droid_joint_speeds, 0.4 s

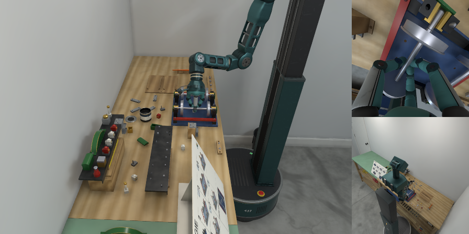R joints -26 7 98 36 -86 120, 385 219 64, -1 0 -100, 0 -100 0, 5, tips 0 -18 153, 6 3 152, -6 3 152. Torso joints 819. Base. Camera 430 1420 854, 4 -81 -58, -100 -5 1

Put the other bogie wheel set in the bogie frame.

[0.00, 0.01, -0.01, 0.00, 0.00, 0.00, 0.75, 0.000, -0.051, 0.013, 0.073, 0.041, 0.021, -0.071, 0.040, 0.020, -0.001, 0.000, 0.000, 0.000]
